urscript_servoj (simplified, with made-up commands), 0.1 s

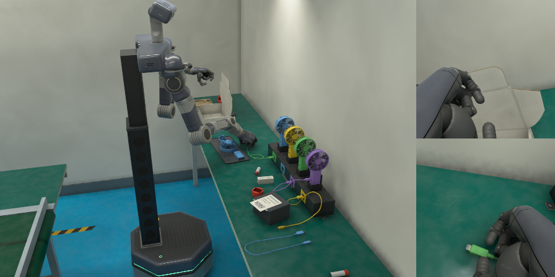R joints 13 22 -66 67 -12 -43 90, 516 39 3, 12 43 -90, 96 -28 -1, 10, tips 18 30 106, 18 65 108, 6 44 74, -10 40 66, -21 39 60. L joints 10 -3 51 137 48 -90 -15, 351 350 304, 44 -16 -88, -87 -34 -36, 17, tips 17 -25 106, 17 -70 108, 6 -44 74, -10 -41 66, -21 -39 60. Torso joints 693. Base. Camera -95 -1991 1051, 16 89 -43, 98 -20 -4
right: servoj([0.2266, 0.3889, -1.1587, 1.1670, -0.2146, -0.7501, 1.5671])
right: rq_move(230)
right: set_thumb([0.018, 0.030, 0.106])
right: set_index([0.018, 0.065, 0.108])
right: set_middle([0.006, 0.044, 0.074])
right: set_ring([-0.010, 0.040, 0.066])
right: set_little([-0.021, 0.039, 0.060])
left: servoj([0.1815, -0.0444, 0.8945, 2.3984, 0.8415, -1.5666, -0.2637])
left: rq_move(210)
left: set_thumb([0.017, -0.025, 0.106])
left: set_index([0.017, -0.070, 0.108])
left: set_middle([0.006, -0.044, 0.074])
left: set_ring([-0.010, -0.041, 0.066])
left: set_little([-0.021, -0.039, 0.060])
set_torso([0.693])
set_base([0.000, 0.000, 0.0000])

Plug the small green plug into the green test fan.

right: servoj([0.2108, 0.3950, -1.1629, 1.1320, -0.2283, -0.7270, 1.5999])
right: rq_move(229)
right: set_thumb([0.018, 0.029, 0.106])
right: set_index([0.018, 0.064, 0.108])
left: servoj([0.1819, -0.0419, 0.8951, 2.3984, 0.8408, -1.5689, -0.2638])
left: set_ring([-0.010, -0.040, 0.066])
set_base([0.000, 0.000, -0.0001])
